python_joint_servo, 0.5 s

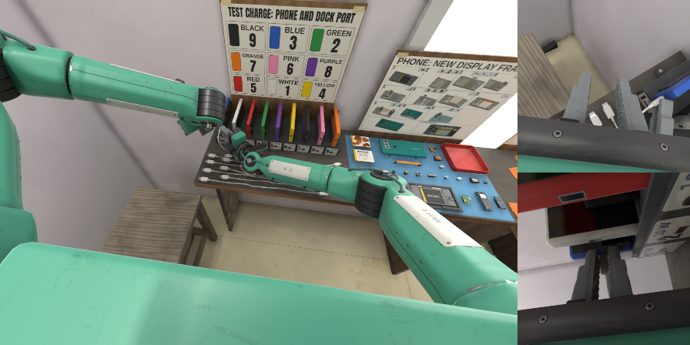R joints 59 2 -94 64 -64 -27 -139, 706 229 82, 69 73 0, 0 0 -100, 11. L joints 104 39 -121 112 -125 91 -52, 615 295 177, 45 54 -71, 77 -64 0, 27. Torso joints 650. Base. Camera 124 12 632, 59 8 -81, 14 -99 0
right.servo_j([1.028, 0.028, -1.644, 1.115, -1.124, -0.466, -2.427])
right.gripper.move(0.011)
left.servo_j([1.818, 0.686, -2.115, 1.958, -2.190, 1.590, -0.911])
left.gripper.move(0.027)
torso.move(0.650)
base.move(0.000, 0.000, 0.000)

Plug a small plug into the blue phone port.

right.servo_j([1.027, 0.028, -1.644, 1.119, -1.113, -0.469, -2.439])
right.gripper.move(0.000)
left.servo_j([1.819, 0.688, -2.115, 1.962, -2.191, 1.591, -0.909])
base.move(0.001, 0.000, -0.001)
